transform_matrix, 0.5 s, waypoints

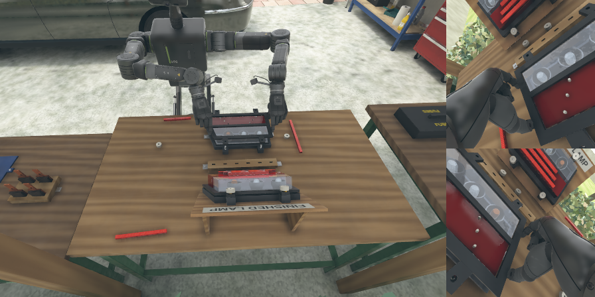R 578 151 78, 1 0 -100, 96 29 1, 48, tips 14 4 124, 15 89 126, 6 44 75, -10 41 66, -21 39 60. L 572 447 76, 0 0 -100, -100 -1 0, 47, tips 14 -5 124, 15 -90 126, 7 -43 74, -10 -40 66, -22 -39 59. Base. Camera 1292 204 783, -63 2 -77, 3 100 -1
right matrix: -0.290 0.957 0.010 0.578 0.957 0.290 -0.003 0.151 -0.005 0.009 -1.000 0.078; gripper: 0.048; thumb: 0.014 0.004 0.124; index: 0.015 0.089 0.126; middle: 0.006 0.044 0.075; ring: -0.010 0.041 0.066; little: -0.021 0.039 0.060
left matrix: 0.013 -1.000 0.000 0.572 -1.000 -0.013 -0.002 0.447 0.002 0.000 -1.000 0.076; gripper: 0.047; thumb: 0.014 -0.005 0.124; index: 0.015 -0.090 0.126; middle: 0.007 -0.043 0.074; ring: -0.010 -0.040 0.066; little: -0.022 -0.039 0.059
base: 0.000 0.000 0.000

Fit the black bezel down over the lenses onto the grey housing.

right matrix: -0.294 0.956 0.009 0.578 0.956 0.294 0.003 0.156 0.000 0.010 -1.000 0.077; gripper: 0.000; thumb: 0.018 0.051 0.114; index: 0.019 0.045 0.116; middle: 0.006 0.044 0.072; ring: -0.010 0.041 0.063; little: -0.020 0.039 0.057
left matrix: 0.007 -1.000 0.001 0.574 -1.000 -0.007 -0.006 0.444 0.006 -0.001 -1.000 0.076; thumb: 0.021 -0.004 0.124; index: 0.017 -0.088 0.124
